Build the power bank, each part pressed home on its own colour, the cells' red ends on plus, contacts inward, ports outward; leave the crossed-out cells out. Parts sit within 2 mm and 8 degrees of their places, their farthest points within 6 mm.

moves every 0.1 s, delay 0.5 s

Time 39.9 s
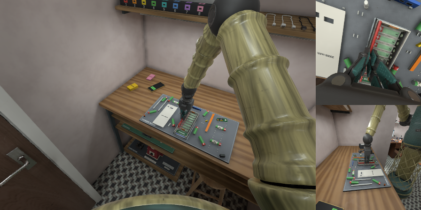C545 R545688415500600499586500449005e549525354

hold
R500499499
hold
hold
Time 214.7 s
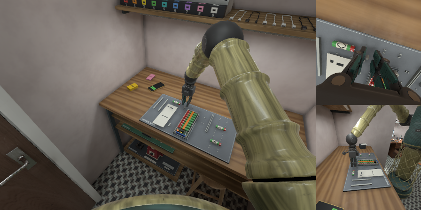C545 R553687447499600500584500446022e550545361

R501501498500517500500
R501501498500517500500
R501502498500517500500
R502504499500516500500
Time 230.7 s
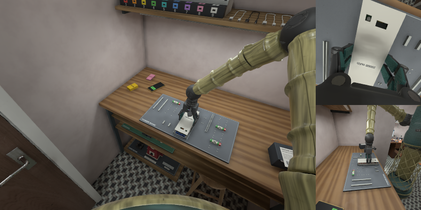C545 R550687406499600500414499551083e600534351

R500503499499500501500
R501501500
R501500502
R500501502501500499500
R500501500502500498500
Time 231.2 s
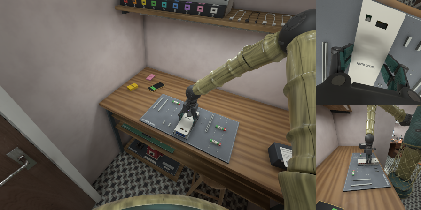C545 R549689406499600498414500551083e600536352

R499500500502500499500
R500500500501500500510
R500500500500500500507
hold
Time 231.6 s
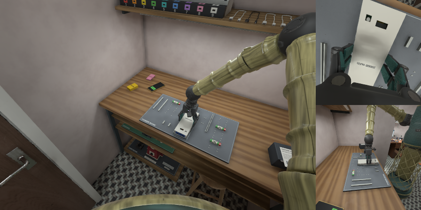C545 R550690406498600497414500551084e601538352

hold
R499499499
R499495499
R500492500
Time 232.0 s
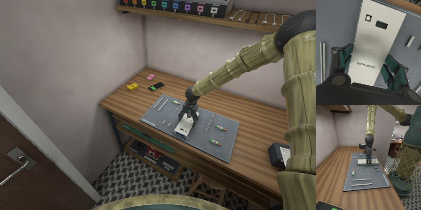C545 R550690406500600499414500551086e599536352

R500491500
R499492500
R499494500501500501500
hold
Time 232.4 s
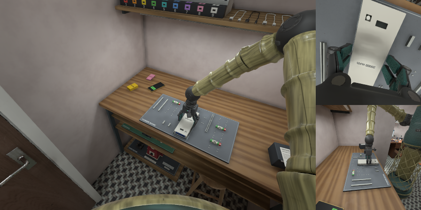C545 R550690406500600499414500551091e599536352

R500500500500500500500
R500500500500500500460
R499500500500500500460
R499499500500500500460
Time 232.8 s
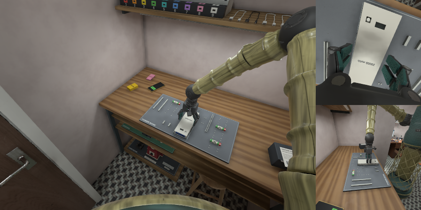C545 R550687406500600499414500551091e599534351

R500499500500500500465
hold
hold
hold
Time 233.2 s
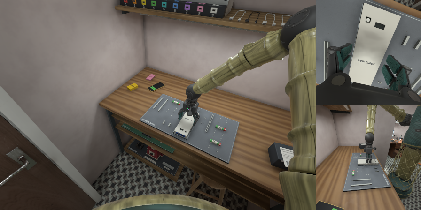C545 R550686406499600500414499551087e600533350

R499502500
R499505499
R500506499
R500506500
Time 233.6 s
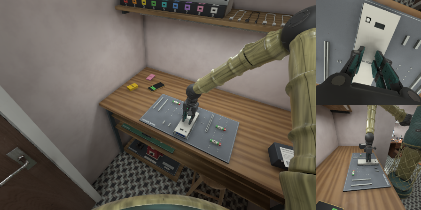C545 R550686406499600500414499551031e600533351

R500508500
R500511500
R500513500
R500514500
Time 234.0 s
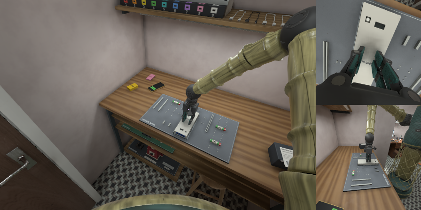C545 R550687406499600500414499551031e600534351

R500515500
hold
hold
R501509500
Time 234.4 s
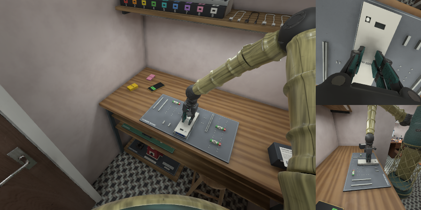C544 R550688406499600500414499551031e599535352

R500502500
R499488498
R496471494e507480489
R490461485e505470485
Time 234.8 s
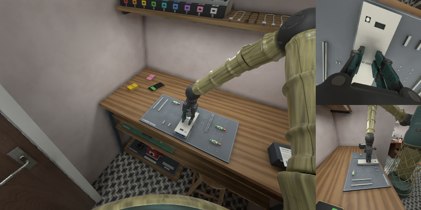C544 R549688407499600500414500551032e599535353

R485461475e498467485
R482464471e494465484
R481467470499500499540e493467484
R483471472499500499540
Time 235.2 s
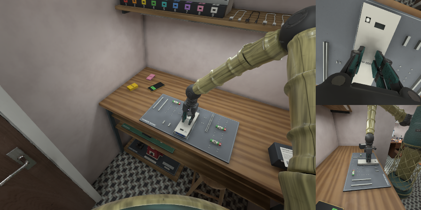C545 R549686405499600499414499551031e600532350

R486476476500500500540
R489483483500500500540
R493490489499500500540
R496495495
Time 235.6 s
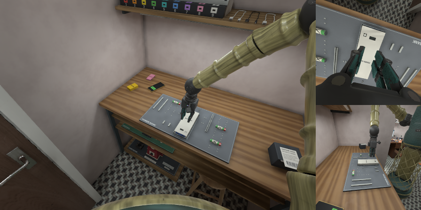C545 R544669396499600500414499551031e600518343

R498498498
R499499499
hold
hold
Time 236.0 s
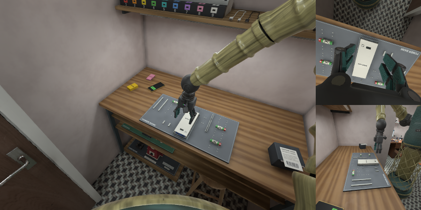C545 R538658386500600501414499551085e597507338

hold
hold
hold
hold
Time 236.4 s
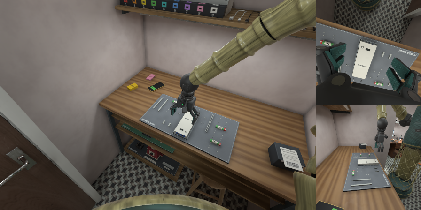C545 R537657384499600500414500551112e597506337

hold
hold
hold
hold
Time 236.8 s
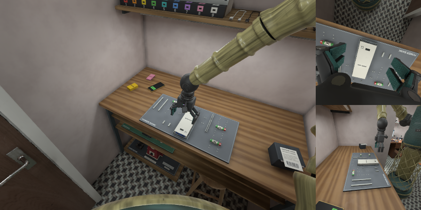C545 R537657384499600500414500551112e597506337

hold
hold
hold
hold
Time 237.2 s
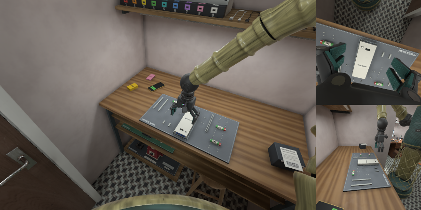C545 R537657385499600500414500551112e597506337

done
